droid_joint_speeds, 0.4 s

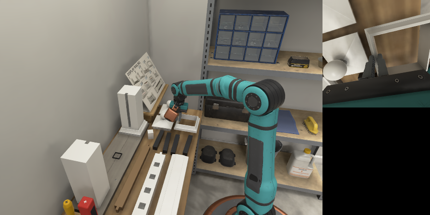R joints -3 7 108 0 65 -131, 699 34 808, 0 1 -100, -73 -69 -1, 10. Base. Camera -238 686 1637, 73 -41 -54, -50 -87 -1

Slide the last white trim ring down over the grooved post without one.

[-0.07, -0.11, -0.26, -0.01, 0.37, 0.78, 1.00, 0.000, 0.000, 0.000]
